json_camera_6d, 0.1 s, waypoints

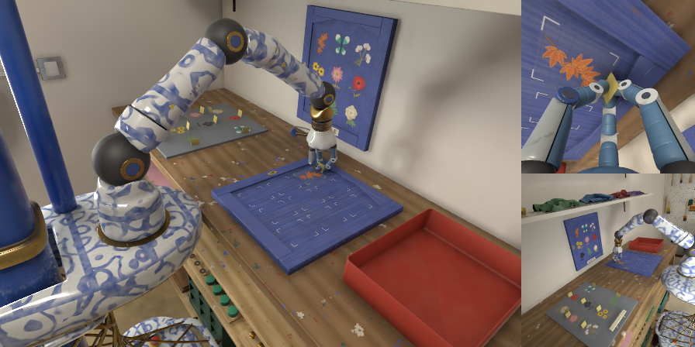R 196 -22 1096, 10 79 61, 80 -42 42, 0, tips 0 -6 146, 5 5 147, -6 5 147. Base. Camera 593, 3 -85 -53
{"arm": {"position": [0.196, -0.022, 1.096], "rotation": [-0.587, -0.450, 0.673, 0.804, -0.424, 0.417], "gripper": 0.000, "thumb": [0.000, -0.006, 0.146], "index": [0.005, 0.005, 0.147], "middle": [-0.006, 0.005, 0.147]}, "base": [0.000, 0.000, 0.000]}

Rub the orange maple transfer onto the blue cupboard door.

{"arm": {"position": [0.195, -0.023, 1.095], "rotation": [-0.587, -0.447, 0.675, 0.790, -0.498, 0.358], "gripper": 0.024, "thumb": [0.000, 0.015, 0.132], "index": [-0.020, -0.012, 0.125], "middle": [0.018, -0.011, 0.126]}, "base": [0.000, 0.000, 0.000]}
